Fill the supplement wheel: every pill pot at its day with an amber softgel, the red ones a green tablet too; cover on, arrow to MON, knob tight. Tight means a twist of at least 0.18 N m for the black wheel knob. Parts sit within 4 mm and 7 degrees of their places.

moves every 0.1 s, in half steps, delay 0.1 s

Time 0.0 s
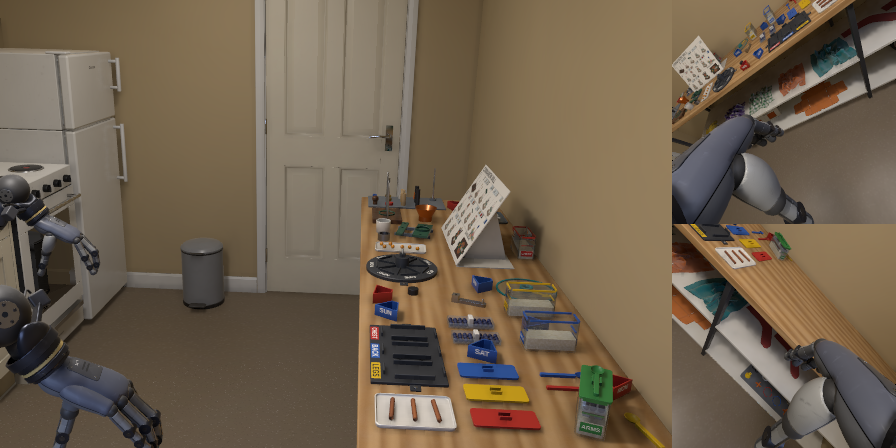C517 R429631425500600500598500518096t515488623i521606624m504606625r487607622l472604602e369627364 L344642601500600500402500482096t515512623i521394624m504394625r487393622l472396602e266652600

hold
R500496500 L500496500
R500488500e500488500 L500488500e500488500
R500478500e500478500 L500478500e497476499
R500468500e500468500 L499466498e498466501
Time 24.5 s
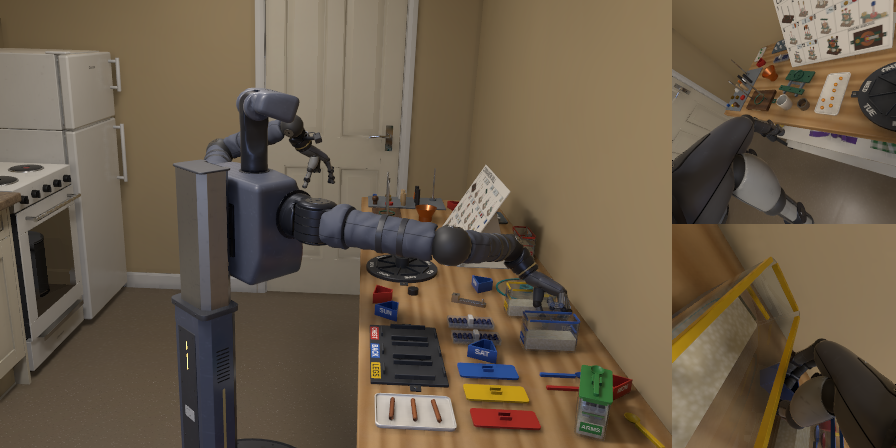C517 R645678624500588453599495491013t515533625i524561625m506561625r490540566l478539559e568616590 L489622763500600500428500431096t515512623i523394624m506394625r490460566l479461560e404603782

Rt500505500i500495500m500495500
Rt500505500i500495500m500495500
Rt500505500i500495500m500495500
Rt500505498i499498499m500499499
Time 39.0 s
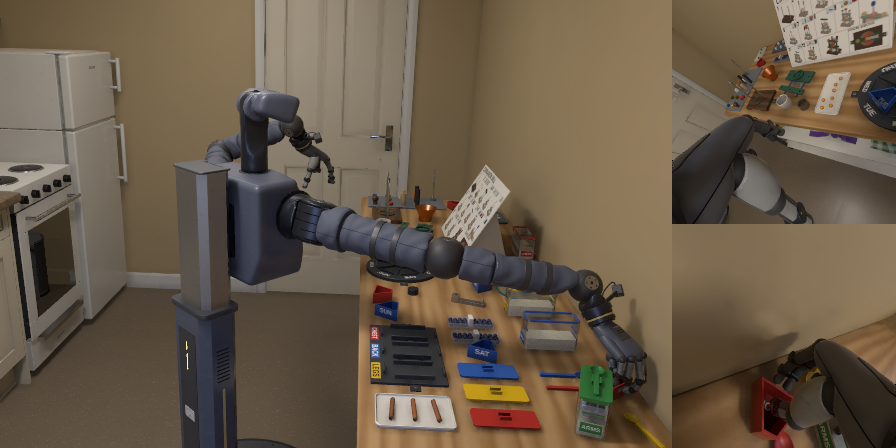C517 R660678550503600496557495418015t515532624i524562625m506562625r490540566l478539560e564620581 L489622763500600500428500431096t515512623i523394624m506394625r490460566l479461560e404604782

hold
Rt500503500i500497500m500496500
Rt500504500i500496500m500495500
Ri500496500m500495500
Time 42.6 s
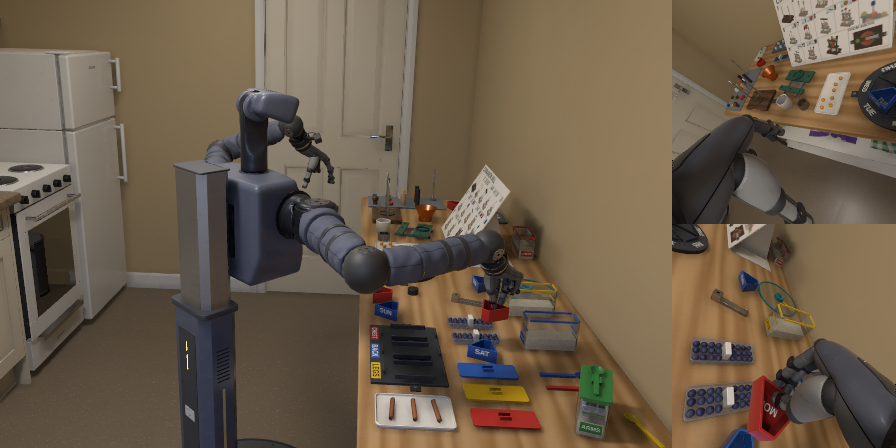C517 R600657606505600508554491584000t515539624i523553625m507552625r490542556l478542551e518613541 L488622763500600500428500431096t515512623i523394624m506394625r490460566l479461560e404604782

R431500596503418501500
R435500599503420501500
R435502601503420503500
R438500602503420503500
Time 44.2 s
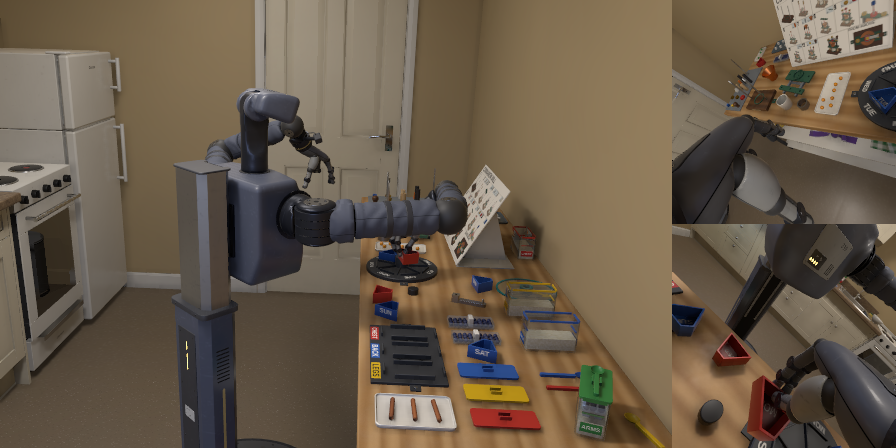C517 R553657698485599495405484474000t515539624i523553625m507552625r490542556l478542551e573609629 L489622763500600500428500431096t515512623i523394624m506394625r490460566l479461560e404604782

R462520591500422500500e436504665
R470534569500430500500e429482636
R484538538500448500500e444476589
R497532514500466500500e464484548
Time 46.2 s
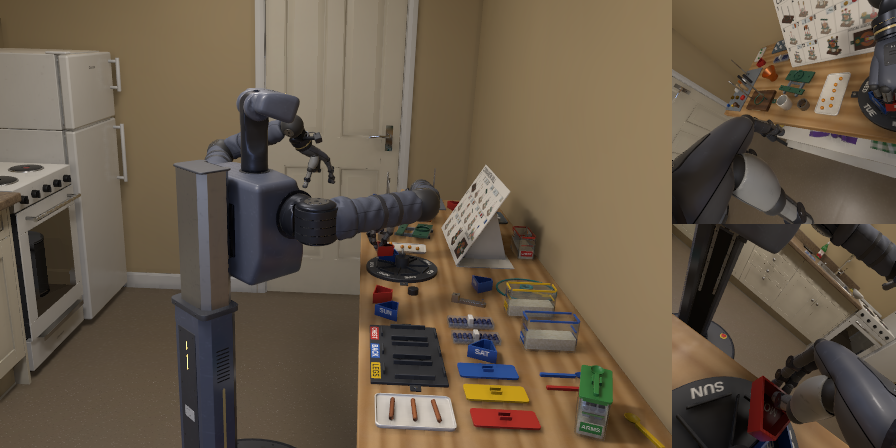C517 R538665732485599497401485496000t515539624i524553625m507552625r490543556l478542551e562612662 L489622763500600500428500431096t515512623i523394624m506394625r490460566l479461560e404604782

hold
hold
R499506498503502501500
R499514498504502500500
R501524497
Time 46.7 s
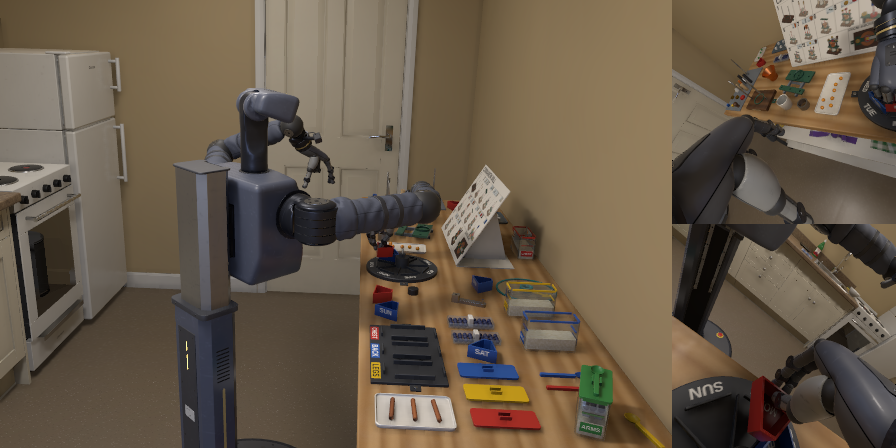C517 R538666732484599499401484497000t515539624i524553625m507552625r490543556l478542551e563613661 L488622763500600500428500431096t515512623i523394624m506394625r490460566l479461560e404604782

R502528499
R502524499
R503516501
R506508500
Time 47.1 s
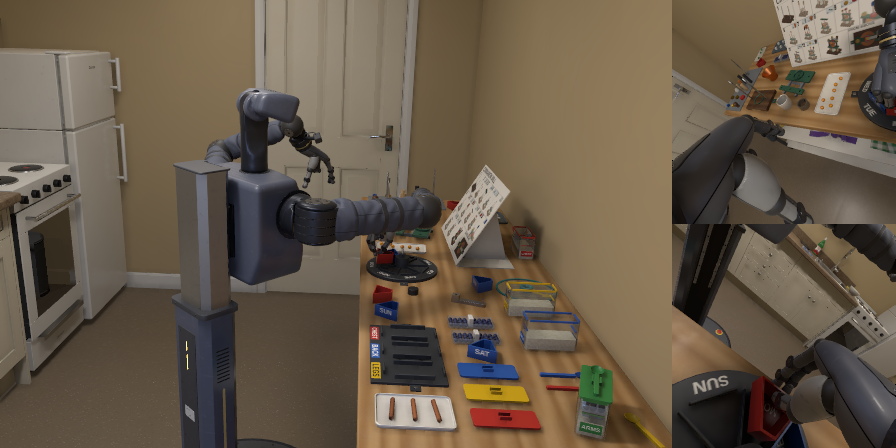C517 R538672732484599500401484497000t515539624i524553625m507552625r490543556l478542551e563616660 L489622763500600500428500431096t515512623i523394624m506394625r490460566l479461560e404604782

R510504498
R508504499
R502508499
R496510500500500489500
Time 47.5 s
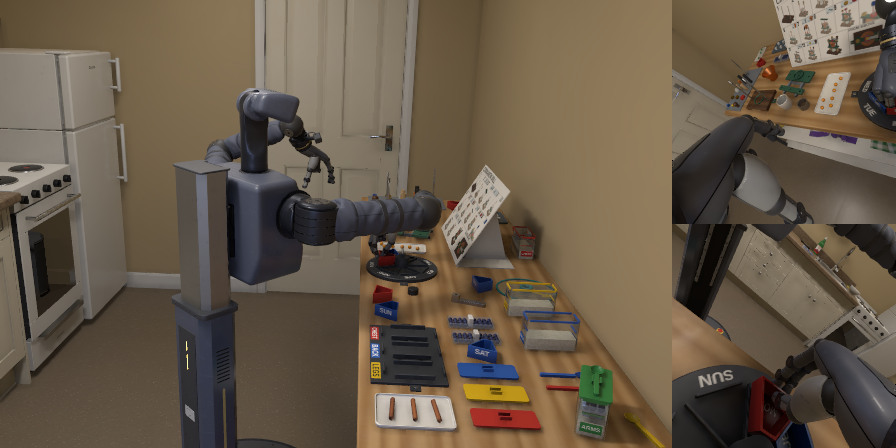C517 R540673732484599500401484498000t515539624i524553625m507552625r490543556l478542551e563617661 L489622763500600500428500431096t515512623i523394624m506394625r490460566l479461560e404604782

R491512499499500481500
R494506500499500485500
hold
hold
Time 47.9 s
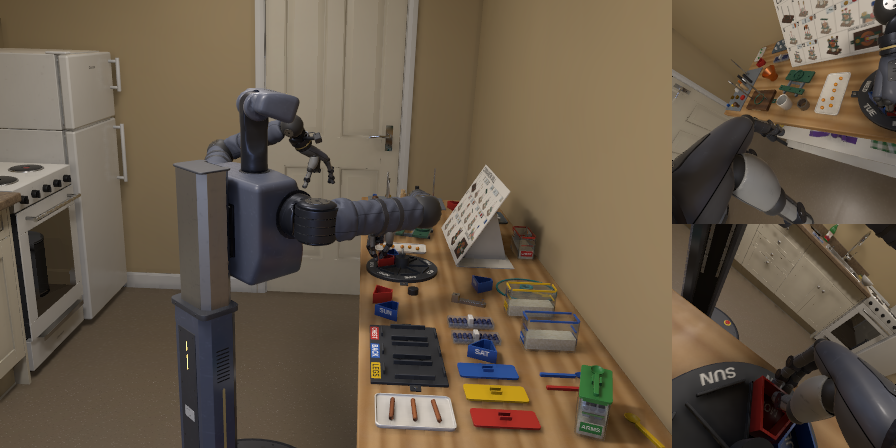C517 R539675732493600499400493498000t515539624i524553625m507552625r490543556l478542551e563616660 L488622763500600500428500431096t515512623i523394624m506394625r490460566l479461560e404604782

hold
Rt500507498i499498499m499496498
Rt500499500i500499500m500499500
Rt500498500i500501500m500501500
Rt500498500i500503500m500503500
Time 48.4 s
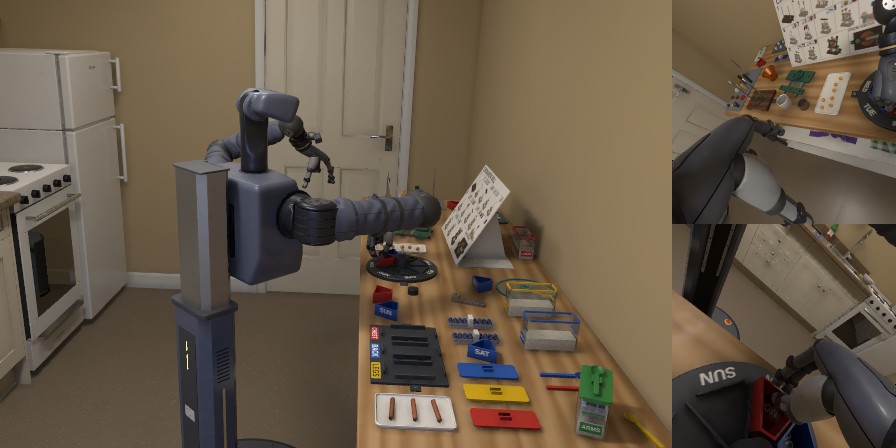C517 R539675732493600499400493498000t515538624i524554625m506552626r490543556l478542551e563616661 L488622763500600500428500431096t515512623i523394624m506394625r490460566l479461560e404604782

Rt500497500i500504500m500504500
Rt500494500i500506500m500509500r500499502l500499501
Rt500496500i500505500m500507500r500498506l501497503
Rr500499504l501498505
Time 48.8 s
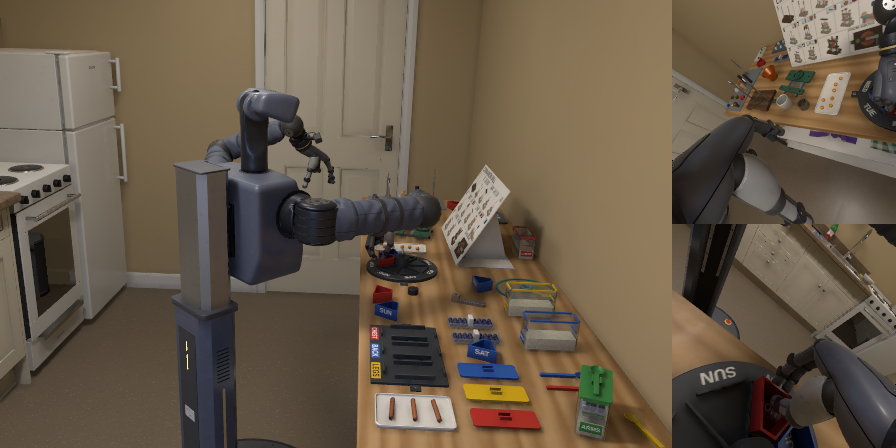C517 R539675732493600499400493498011t515533624i524559625m506559625r490542557l478541551e563616661 L489622763500600500428500431096t515512623i523394624m506394625r490460566l479461560e404604782

Rr500497504
Rr500499505l500500502
Rl500500502
Rr500501504
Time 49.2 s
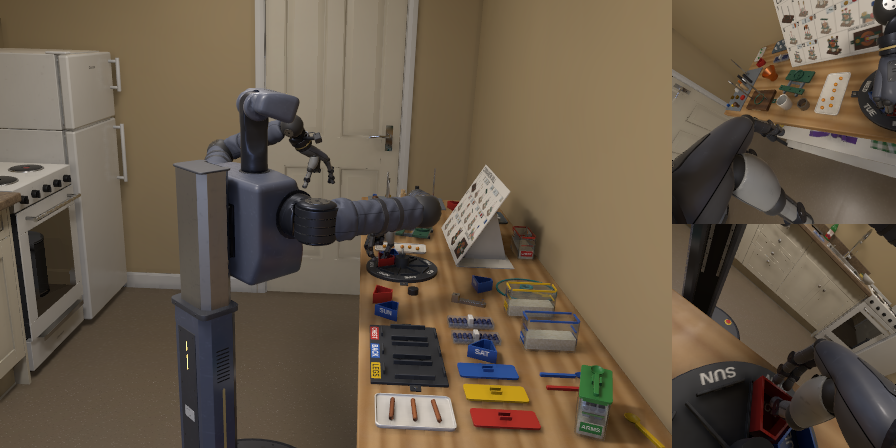C517 R539675732493600499400493498014t515532624i524561625m506562625r490539563l478539556e563616661 L489622763500600500428500431096t515512623i523394624m506394625r490460566l479461560e404604782

Rl501500502
hold
Rl500500502
hold
Rl500500501
R499486498e502484499
R499464496
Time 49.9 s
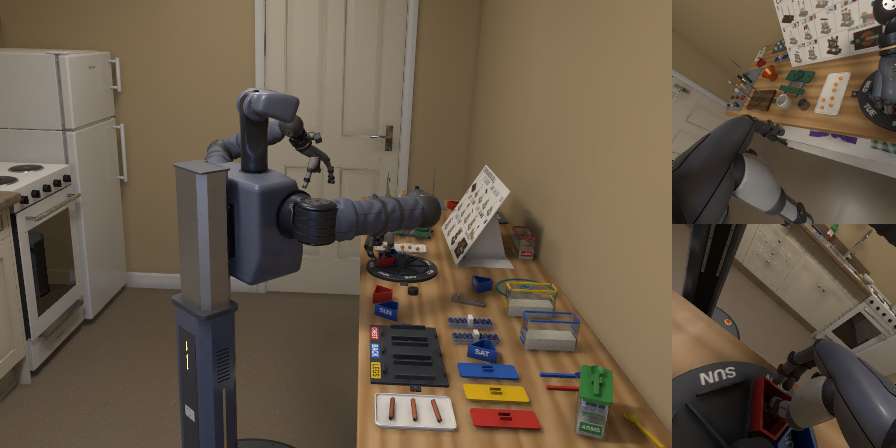C517 R539675732493600499400493498014t515532624i524561625m506562625r490540566l478539559e563616661 L489622763500600500428500431096t515512623i523394624m506394625r490460566l479461560e404604782

R497444475500504500500
R495438440500508500500
R493450407502510499500e542462397
R491476384502512499500e540472374
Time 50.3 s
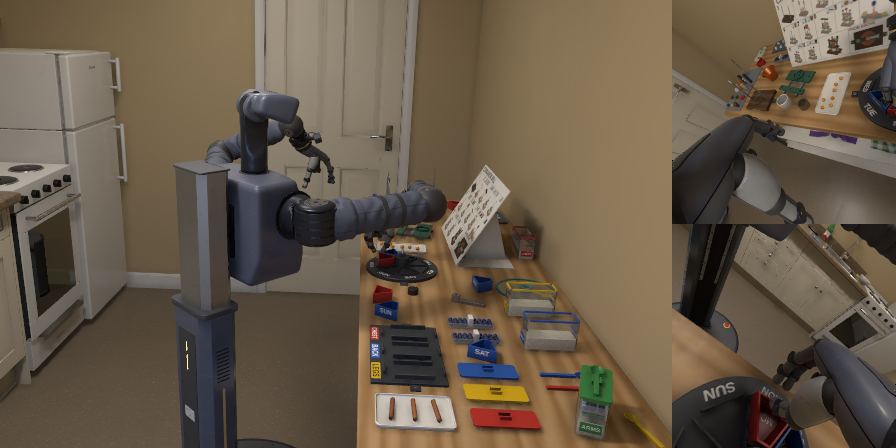C517 R539665726494600499400494500014t515532624i524561625m506562625r490540566l478539559e567609653 L488622764500600500428500431096t515512623i523394624m506394625r490460566l479461560e405604782

R489494369500514500500e532486362
R489500368498514501500
R488502372498512501500
R488502376500512500500
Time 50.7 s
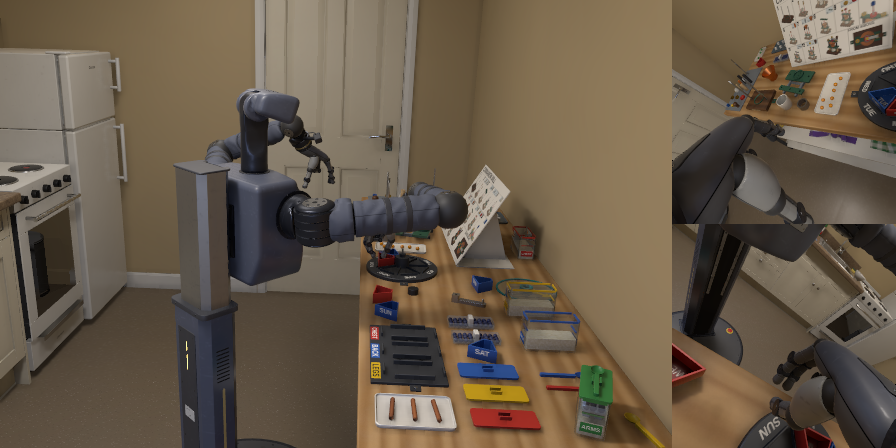C517 R536662700495600501401495510014t515532624i524561625m506562625r490540566l478539559e573605624 L489622763500600500428500431096t515512623i523394624m506394625r490460566l479461560e404604782

R491506397500512500500e486504390
R493514430498508501500
R497518463498504501500
hold
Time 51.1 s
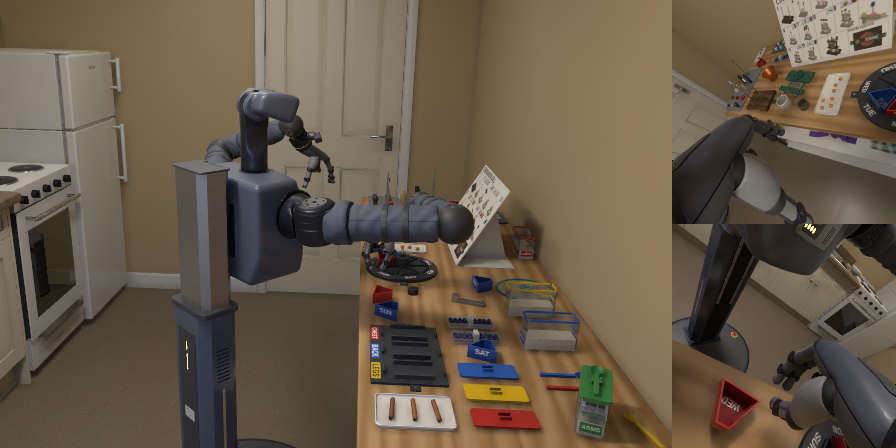C517 R534663678495600502402495518014t515532624i524561625m506562625r490540566l478539559e571606600 L488622763500600500428500431096t515512623i523394624m506394625r490460566l479461560e404604782

hold
hold
hold
R498514490500502500500
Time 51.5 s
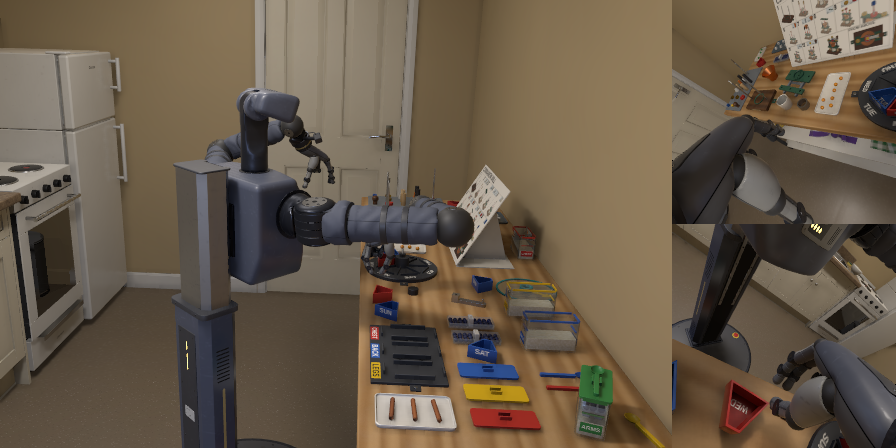C517 R534665676495600501402495519014t515532624i524561625m506562625r490540566l478539559e571607598 L489622763500600500428500431096t515512623i523394624m506394625r490460566l479461560e404604782

R497530480
R496542474500504500500
R496548474
R498544484
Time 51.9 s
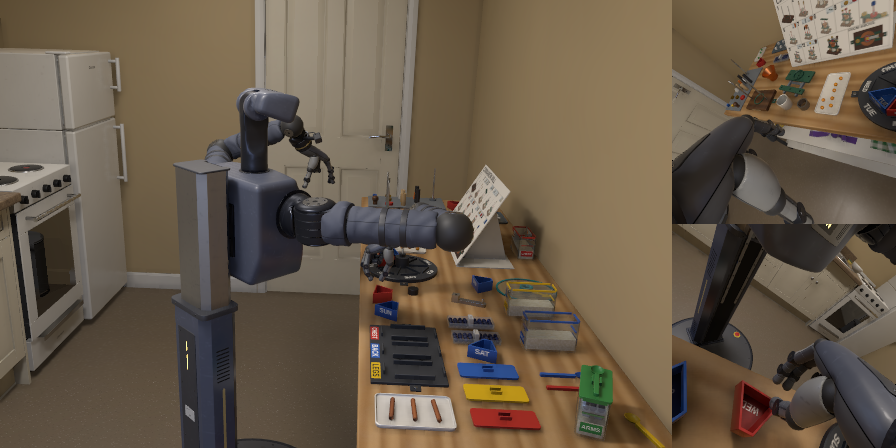C517 R534670673495600501402495520014t515532624i524561625m506562625r490540566l478539559e570610594 L489622763500600500428500431096t515512623i523394624m506394625r490460566l479461560e404604782

R498534494
R500518500
R500506500
hold
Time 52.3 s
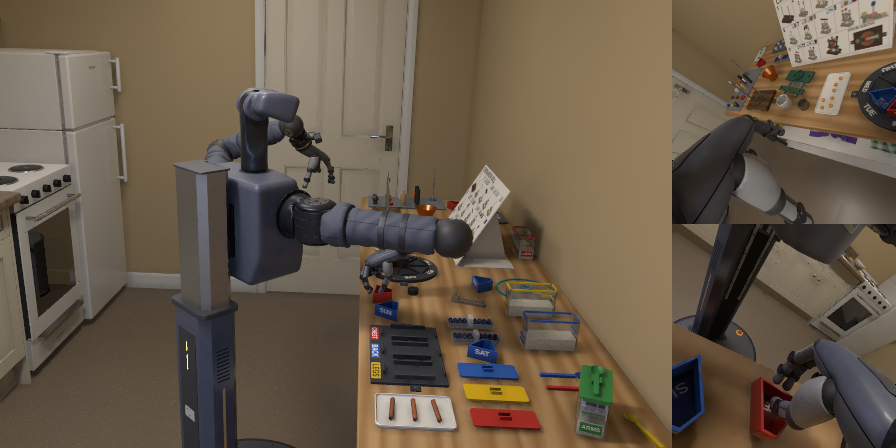C517 R533678671495600501402495521014t515532624i524561625m506562625r490540566l478539559e570612593 L489622763500600500428500431096t515512623i523394624m506394625r490460566l479461560e404604782

hold
Rt500503500i499497500m500495500
Rt500504501i499496501
Rt500504500i500496500m500494499
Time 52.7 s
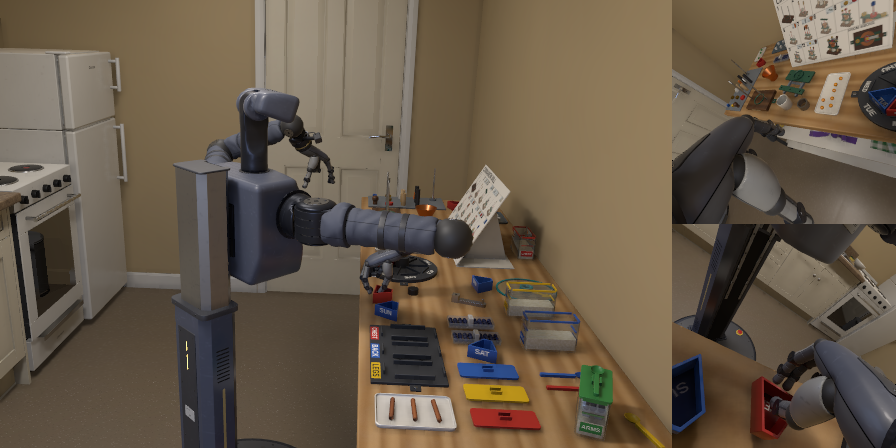C517 R533678671495600501402495521013t515533624i524561625m506561626r490540566l478539559e570612593 L489622763500600500428500431096t515512623i523394624m506394625r490460566l479461560e404604782

Rt500505500i500495500m500494500
Rt500505500i500494500m500495500
Rt500505500i500495500m500495500
Rt500502499i500499499m500498499
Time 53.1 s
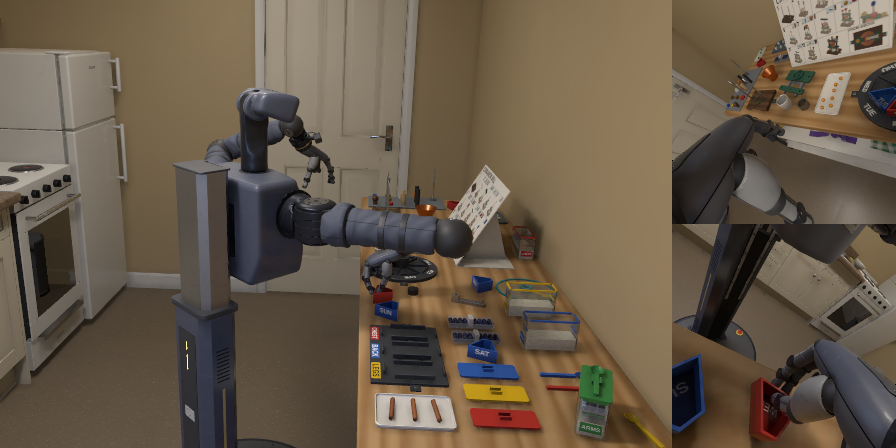C517 R533678671495600501402495521002t515538625i524555626m506554626r490540566l478539559e570612593 L489622763500600500428500431096t515512623i523394624m506394625r490460566l479461560e404604782

Rt501507497i499498498m499496498r500500498l501500499
Rt501513495i498496498m499494497r500500497l501500497
Rt501514495i498494498m499494497
Rm500494496r500500497l501500497
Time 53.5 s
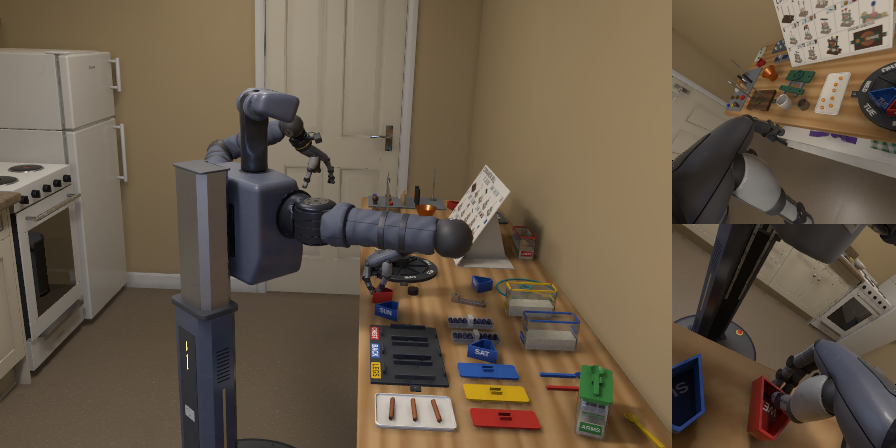C517 R533678671495600501402495521000t515539624i523554625m506552625r490540565l479539558e570612593 L489622763500600500428500431096t515512623i523394624m506394625r490460566l479461560e404604782

Rt501513495i499493497m500493496r500500497
Rm500494497l500500498
Rr500500497l500500498
hold
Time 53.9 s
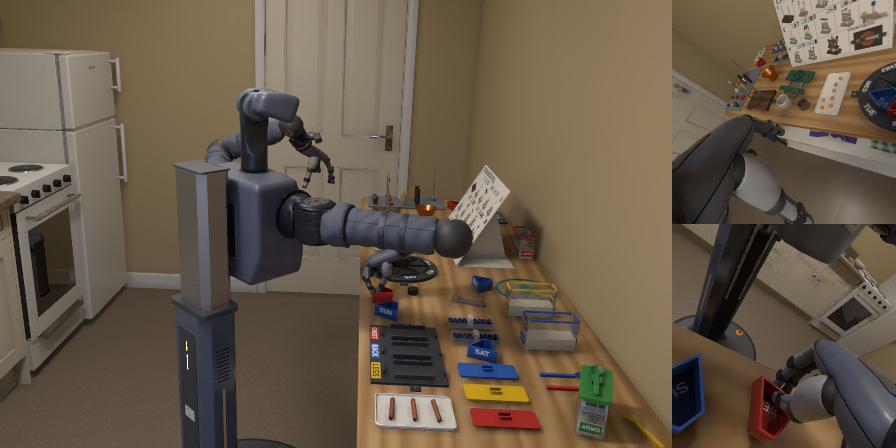C517 R533678671495600501402495521000t515539624i523553625m507552625r490540561l479539555e570612593 L489622763500600500428500431096t515512623i523394624m506394625r490460566l479461560e404604782

R500496500i499494498r500501497l500501498
R500476500500502500500
R501450502500504500500e496480495
R505420513500510500500r500501498l500501499e497468497
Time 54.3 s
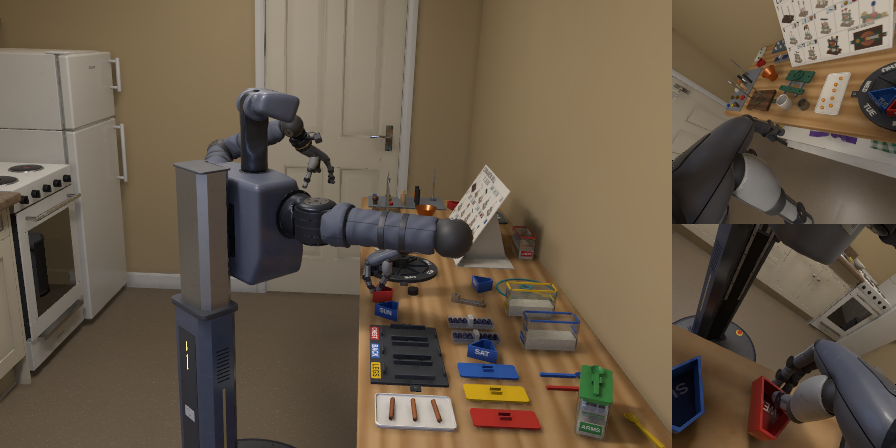C517 R533676671495600501402495521000t515540624i524553625m507552625r490541558l479540553e569612593 L489622763500600500428500431096t515512623i523394624m506394625r490460566l479461560e404604782

R509406531500518500500e500470504
R525426566501536502500e505474526
R537460599501552504500r499501499l500501499e512482543
R544486618501558504500e515488556
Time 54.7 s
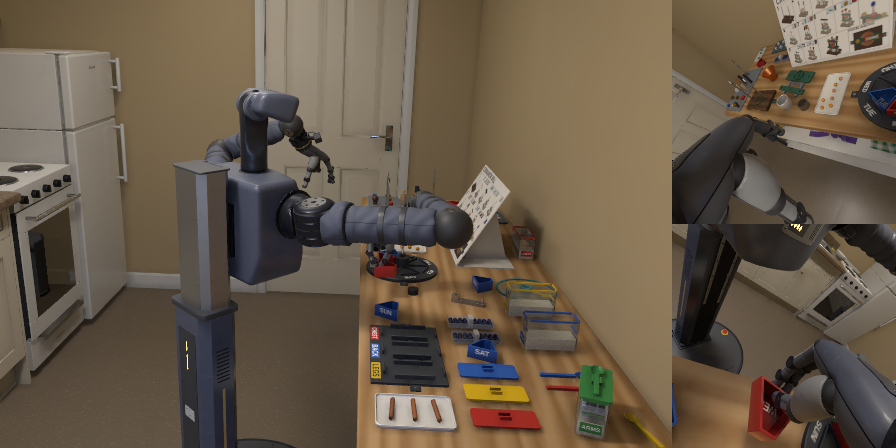C517 R536659678495600502407494536000t515540624i524553625m507552625r490542557l478541552e570606594 L488622763500600500428500431096t515512623i523394624m506394625r490460566l479461560e404604782

R546498622503560503500e512484562
R546502622503562503500e510486567
R546500622505562502500e507484570
R546502622504560500500e503476576
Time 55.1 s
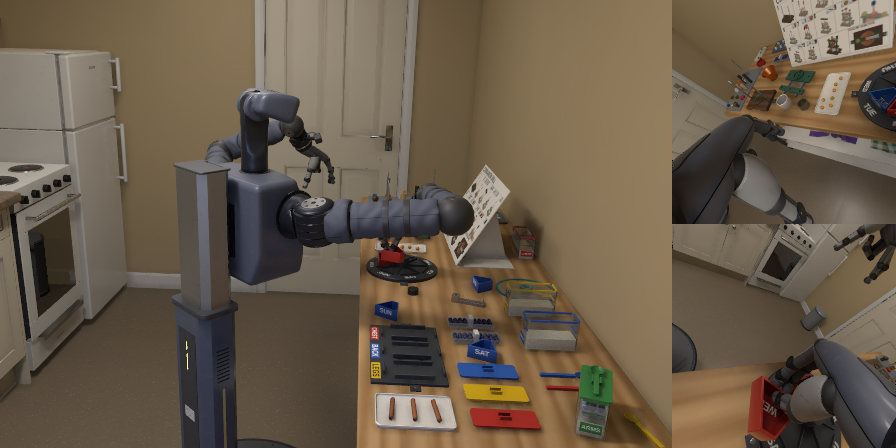C517 R546657704494600506432491573000t515540624i524553625m507552625r490542556l478542551e572602607 L489622763500600500428500431096t515512623i523394624m506394625r490460566l479461560e404604782

R546502622504560500500e497466582
R546502622506562500500e489456590
R545504620506562498500e478446596
R538512606506558498500e468442602
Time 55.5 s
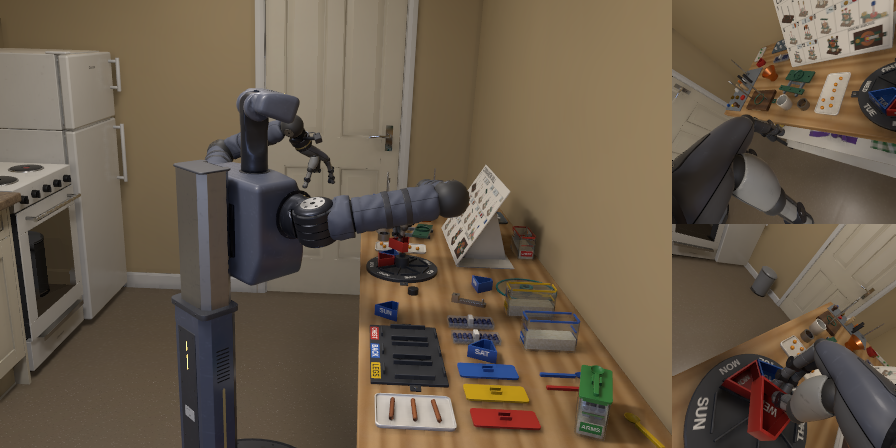C517 R556657730496599511471489595000t515540624i524553625m507552625r490542556l478542551e572595625 L489622763500600500428500431096t515512623i523394624m506394625r490460566l479461560e404604782

R532524591506556498500
R524532564503548497500e454448588
R512540532503536497500e469476559
R506534511504522499500e486496531
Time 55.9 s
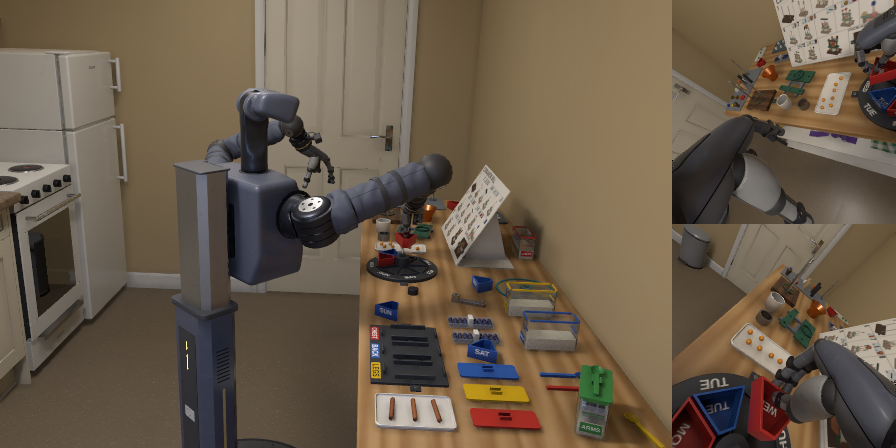C517 R563661750501599514510486599000t515540624i524553625m507552625r490542556l478542551e564584646 L488622764500600500428500431096t515512623i523394624m506394625r490460566l479461560e404604782

R503516501e496502512
Re501502502
R500502500499500498500
hold
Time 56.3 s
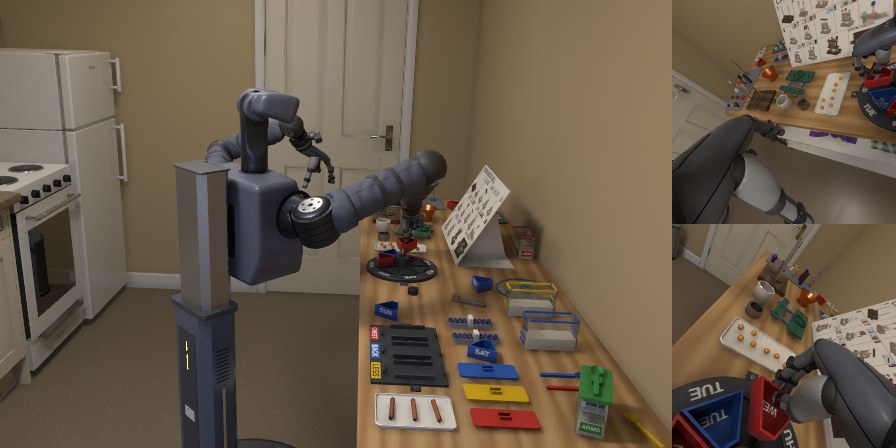C517 R564665751503599515520485597000t515540624i524553625m507552625r490542556l478542551e562584650 L489622763500600500428500431096t515512623i523394624m506394625r490460566l479461560e404604782

Rm499493496r500501500
R499504498
R501512497501502502500e511520494
R501522497e517534489
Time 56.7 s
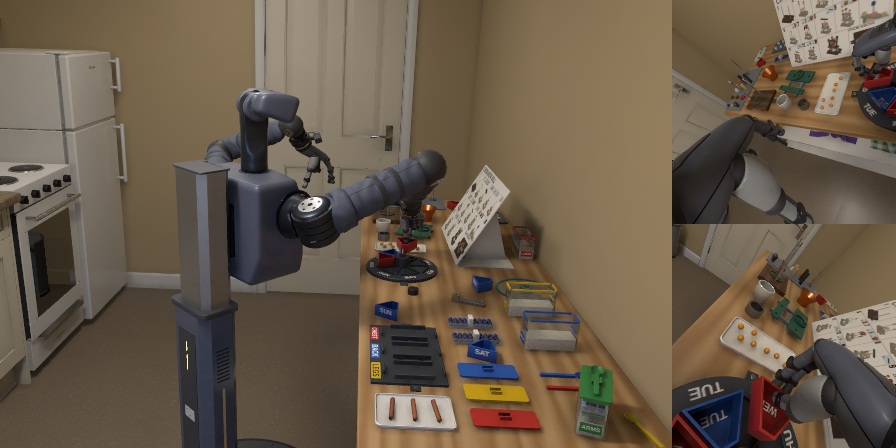C517 R564666751504599515520485597000t515540624i524553625m506552625r490543556l478542551e562584650 L488622763500600500428500431096t515512623i523394624m506394625r490460566l479461560e404604782

R501528497503500501500e518542491
R500526500e516542492
R499520498e511530494
R498512494e508518493
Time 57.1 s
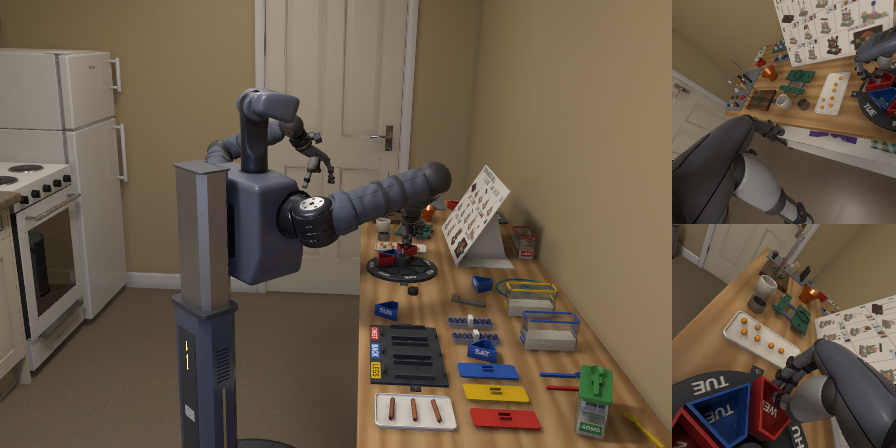C517 R564671751503599516520484597000t515540624i524553625m506552625r490543556l478542551e566592648 L489622763500600500428500431096t515512623i523394624m506394625r490460566l479461560e404604782

R496506491e507510489
R498504490
R498506494
R501508502493500503500e496500512
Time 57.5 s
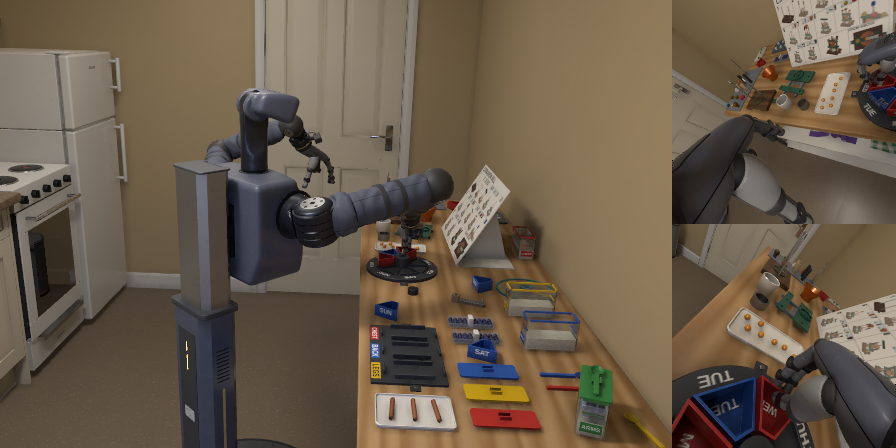C517 R563673750503599516520484597000t515540624i524553625m506552625r490543556l478542551e567595647 L488622763500600500428500431096t515512623i523394624m506394625r490460566l479461560e404604782

R503512507482500504500e489500528
R502508510484500504500e491506527
R500504504
R500502500498500501500
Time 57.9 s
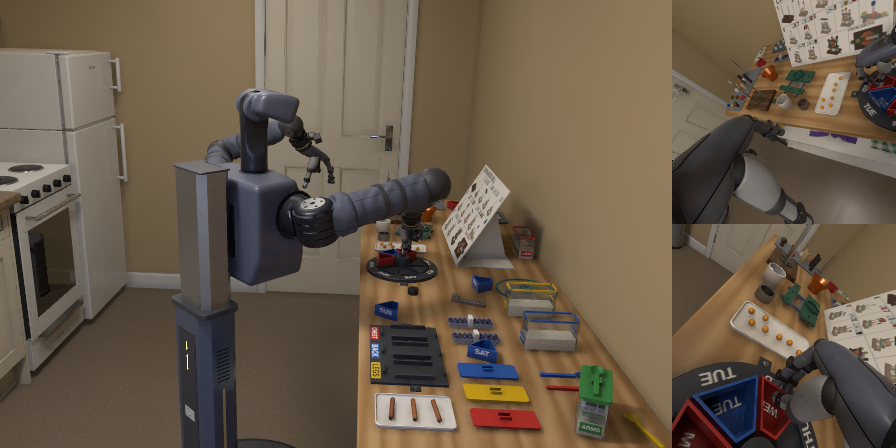C517 R564675751501600507521493598000t515540624i524553625m506552625r490543556l478542551e566596650 L488622763500600500428500431096t515512623i523394624m506394625r490460566l479461560e404604782

hold
hold
Ri499495498
Rt500506498i499497499m500497499
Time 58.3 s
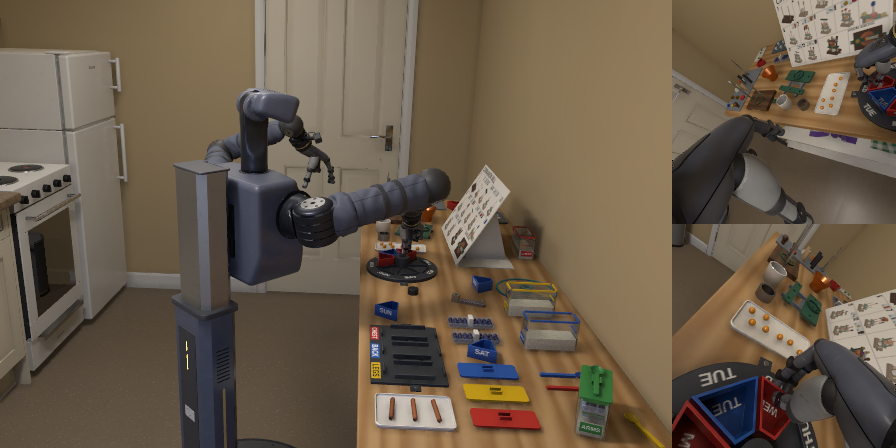C517 R564675750500600507521494598000t515540624i524553625m506552625r490543556l478542551e566596651 L489622763500600500428500431096t515512623i523394624m506394625r490460566l479461560e404604782

Rt500499500i500501500m500501500
Rt500498500i500502500m500502500
Rt500497500i500503500m500503500
Rt500497500i500504500m500504500
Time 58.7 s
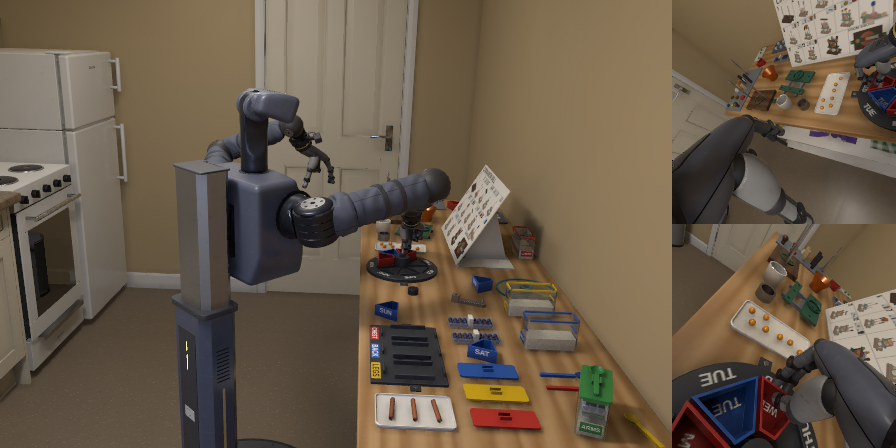C517 R564675750500600507521494598001t515538624i524555625m507554625r490543556l478542551e566596651 L488622763500600500428500431096t515512623i523394624m506394625r490460566l479461560e404604782

Rt500495500i500506500m500507500r500499502l500499502
Rr500497504l500499503
Rr500497505l501498506
Rr500499506l501499504
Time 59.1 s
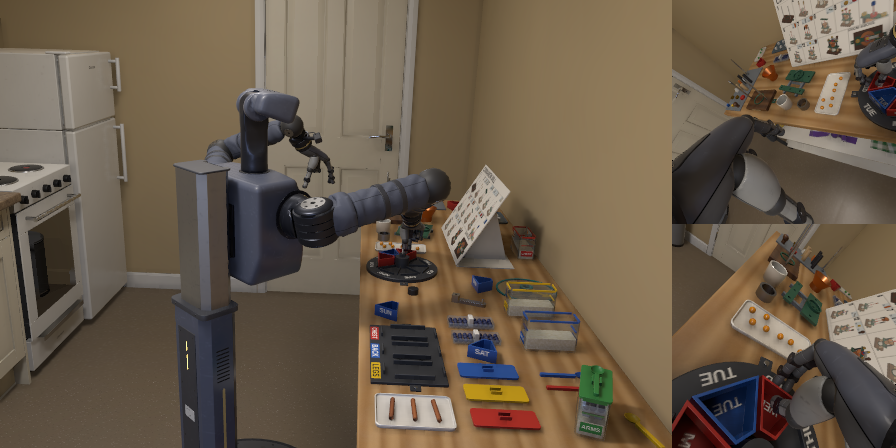C517 R564675750500600506521494598012t515533624i524560625m507560625r490542558l478541552e566596651 L489622763500600500428500431096t515512623i523394624m506394625r490460566l479461560e404604782

Rr500500504l500500503
Rr500501503l500500502
Rr500500502
Rr500500502l501500501
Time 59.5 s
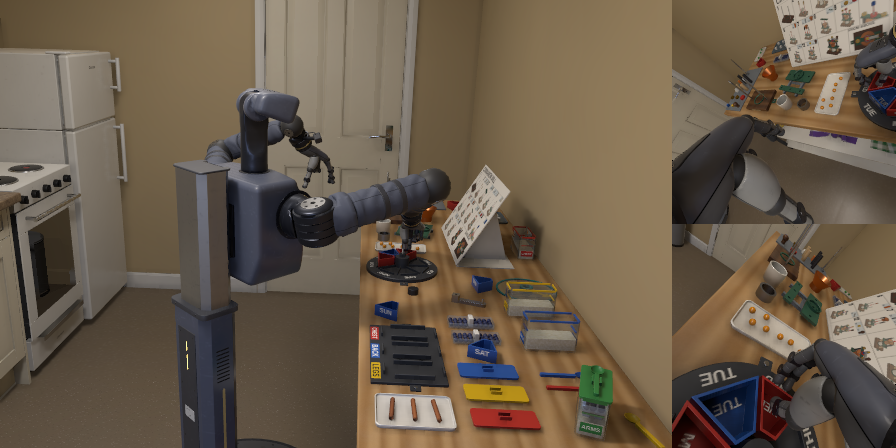C517 R564675751500600506521494598014t515532624i524561625m507561625r490541564l478540558e566596651 L489622763500600500428500431096t515512623i523394624m506394625r490460566l479461560e404604782

Rl501500501
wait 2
R499474496500496500500l500499501
R498450488500490500500
R491440459500470500500
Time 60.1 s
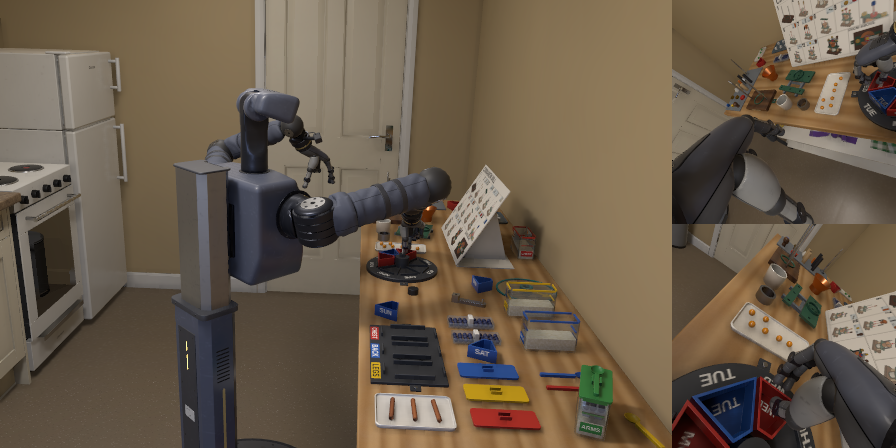C517 R563672750500600507519494598014t515532624i524561625m507561625r490540566l479539559e566595650 L489622764500600500428500431096t515512623i523394624m506394625r490460566l479461560e404604782

R485444427500448500500
R481462405500434500500
R478484391498426501500
R475498381498420501500
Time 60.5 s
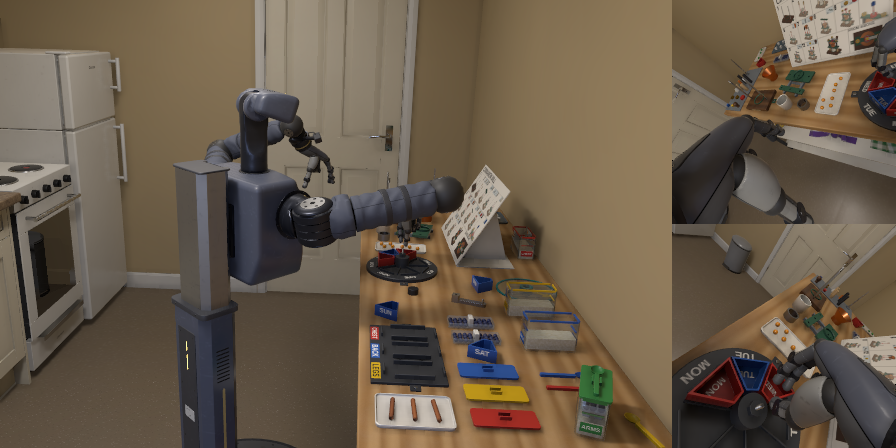C517 R560662734498600506480494598014t515532624i524561625m507561625r490540566l479539560e571597633 L488622763500600500428500431096t515512623i523394624m506394625r490460566l479461560e404604782

R472502374500414500500
R470502368498412501500e502536426
R470500368498410501500e498518443
R470500368498410501500
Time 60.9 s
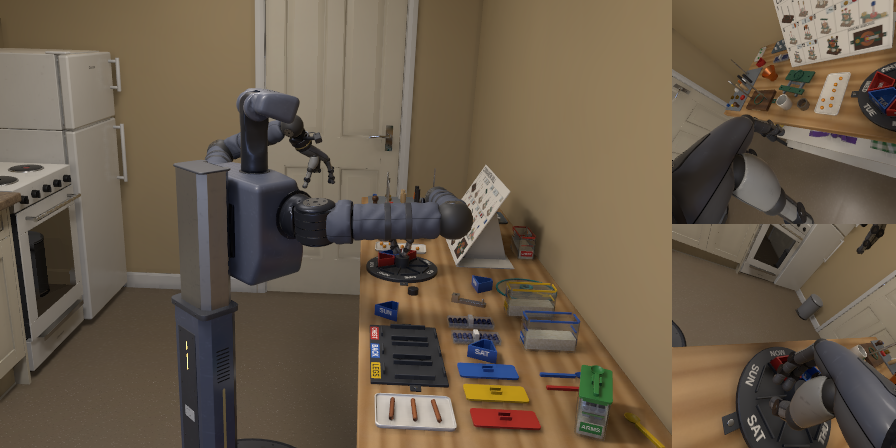C517 R554662706496600504426495567014t515532624i524561625m507561625r490540566l479539560e574608614 L489622763500600500428500431096t515512623i523394624m506394625r490460566l479461560e404604782

R470502368498410501500
R472502368498410501500
R471500366496410501500e492500462
R469500366496410500500e491496459
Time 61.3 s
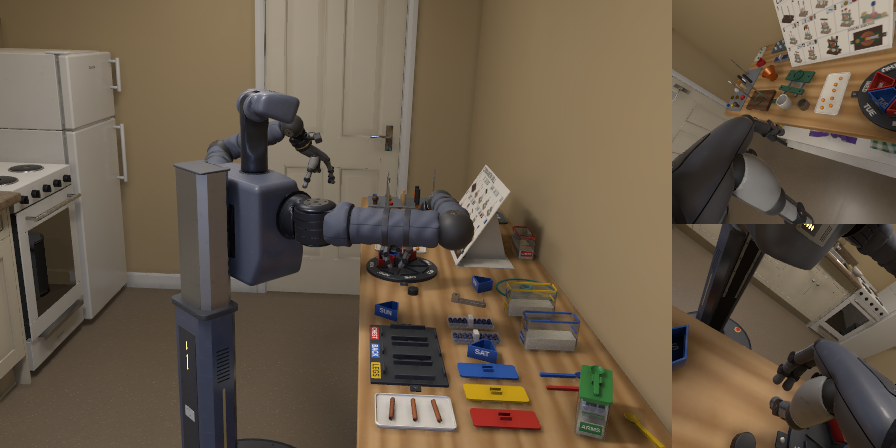C517 R547662678495600502400495507014t515532624i524561625m507561625r490540566l479539560e572611603 L489622763500600500428500431096t515512623i523394624m506394625r490460566l479461560e404604782

R470502368497410499500e488496457
R471504372498412501500
R473508378498414501500
R479518403497424499500
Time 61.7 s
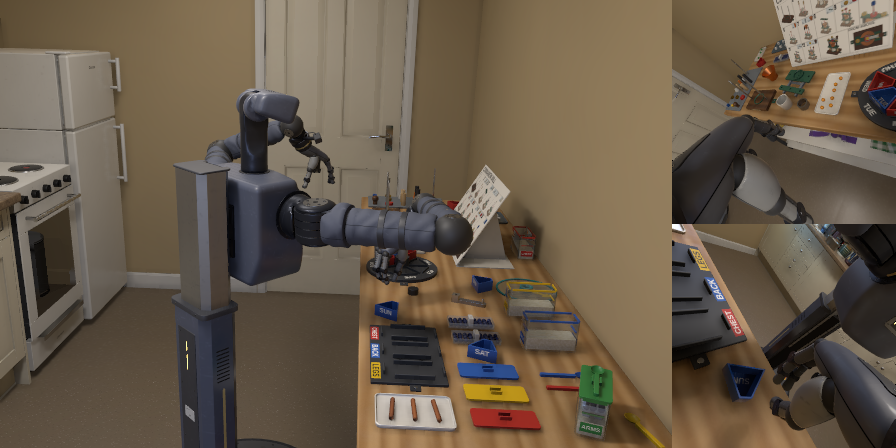C517 R541662650496600499417496444014t515532624i524561625m507561625r490540566l479539560e569610593 L488622763500600500428500431096t515512623i523394624m506394625r490460566l479461560e404604782

R487528443496444500500
R495526476496466500500
hold
R499502498500496500500
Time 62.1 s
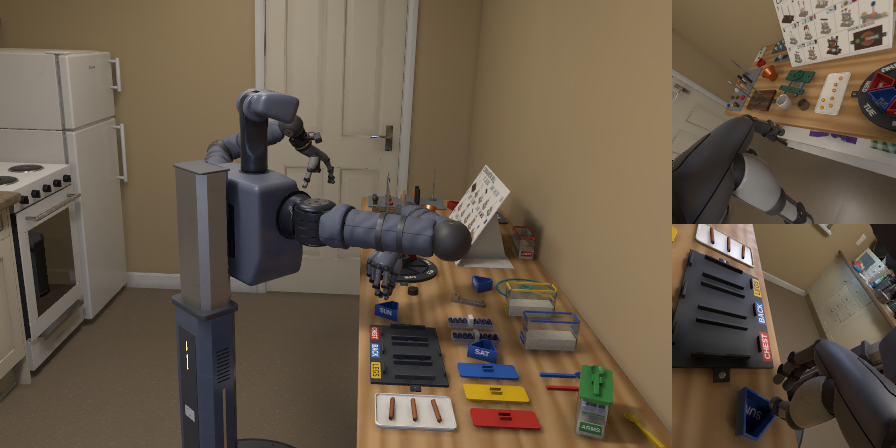C517 R538667639497600496442495418014t515532624i524561625m507561625r490540566l479539560e568612589 L489622763500600500428500431096t515512623i523394624m506394625r490460566l479461560e404604782

R499500498
hold
R502512499
R503534501497500499500
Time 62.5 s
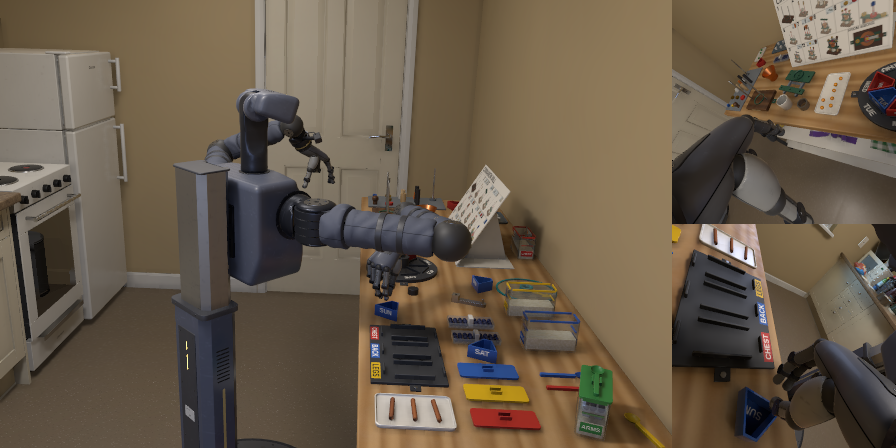C517 R538667639497600497443495418014t515532624i524561625m507561625r490540566l479539560e568612589 L488622763500600500428500431096t515512623i523394624m506394625r490460566l479461560e404604782

R503548501
R503548501e503512507
R502534499e501506504
R500516500e501502502
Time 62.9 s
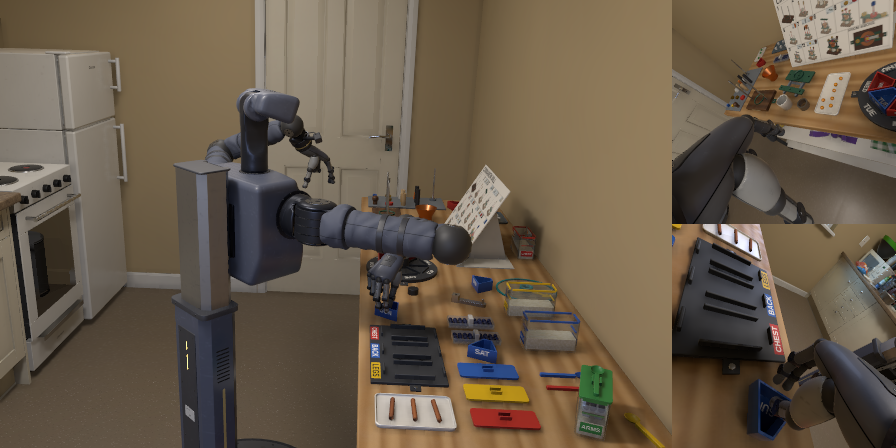C517 R539677639497600495443494418014t515532624i524561625m507561625r490540566l479539560e569615590 L489622763500600500428500431096t515512623i523394624m506394625r490460566l479461560e404604782

Re501496502
hold
hold
hold
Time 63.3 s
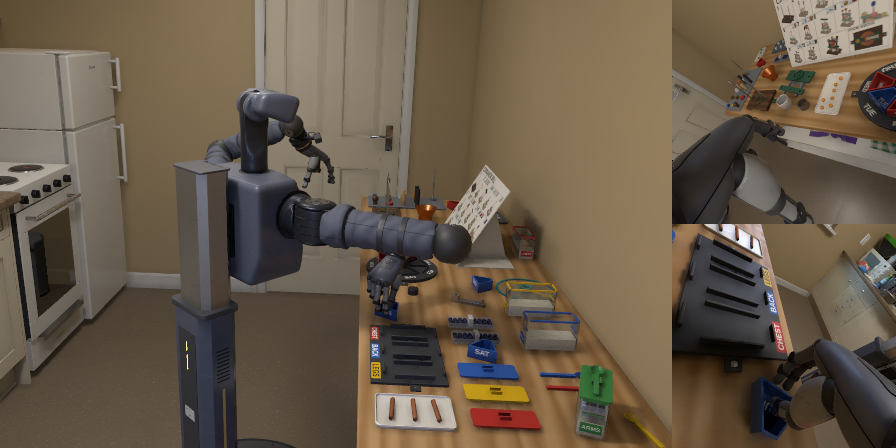C517 R539678639497600495443495418014t515532624i524561625m507561625r490540566l479539560e569615591 L489622763500600500428500431096t515512623i523394624m506394625r490460566l479461560e404604782

Rt500504500i500496500m500496500
hold
Ri500495500m500496500
Rt500503500i500495500m500495500
Rt500503500i500495500
Rt500503500i500495500m500495500
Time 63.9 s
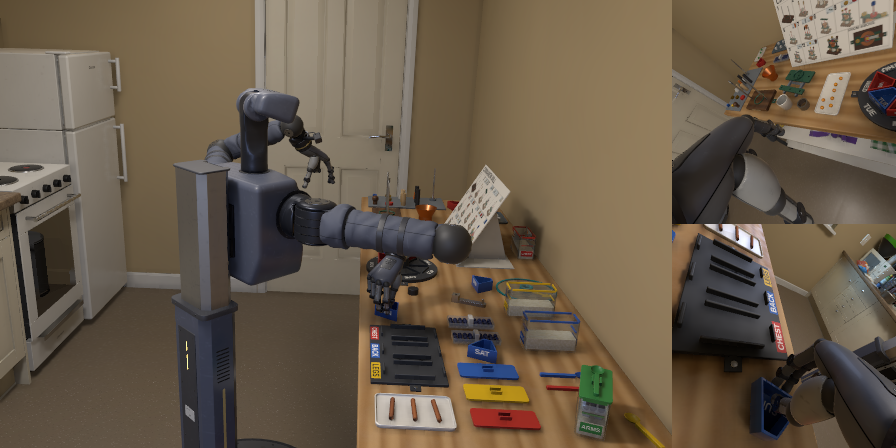C517 R539678639497600495443495418005t515536624i524556625m507556625r490540566l479539560e569615591 L489622763500600500428500431096t515512623i523394624m506394625r490460566l479461560e404604782

Rt500504500i500496500m500496500
Rt500503499i499498499m500499499
Rt501508497i498497498m499497498r500500498l500501498
Rt501514495i498495497m499495497r500500497l501500497
